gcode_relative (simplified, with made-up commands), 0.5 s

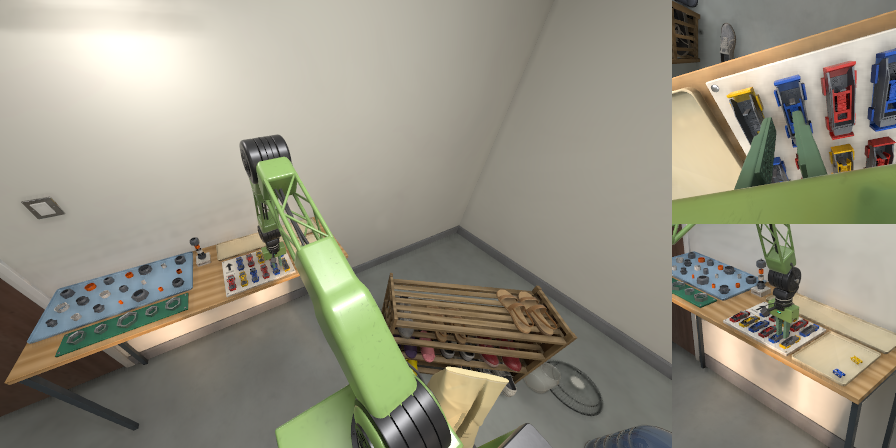R 883 66 25, 1 0 -100, 0 100 0, 23. Base. Camera 17 155 931, 71 -36 -61, -45 -89 0

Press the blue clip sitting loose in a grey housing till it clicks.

G91 G1 X-3.1 Y-0.7 Z-16.0
